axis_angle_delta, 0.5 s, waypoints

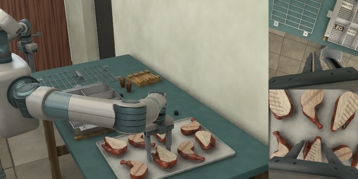R 522 -413 27, 0 -1 -100, 99 -12 0, 83. L 291 511 198, 0 0 -100, 32 -95 0, 7. Base. Camera -249 -1512 929, 47 78 -40, 84 -54 -5

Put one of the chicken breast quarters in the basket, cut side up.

right position: 0.0 0.1 0.7; gripper: 5.8
left position: 0.0 0.0 0.0; gripper: 0.8
base: 0.0 0.0 0.0
